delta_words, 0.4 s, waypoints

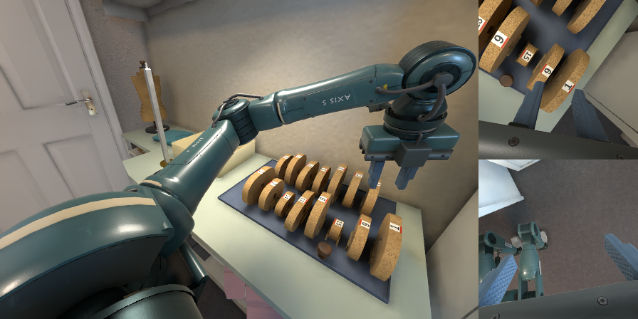R 438 203 -191, 0 100 0, 64 0 -77, 110. L 298 207 291, 22 97 14, 94 -17 -28, 36. Base. Head 50 28. Camera 425, 0 47 88, 100 0 0

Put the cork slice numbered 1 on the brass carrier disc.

R right 0 L right 39 down 34 near 19 tipaway 5 cw 15 tipleft 5 E500500
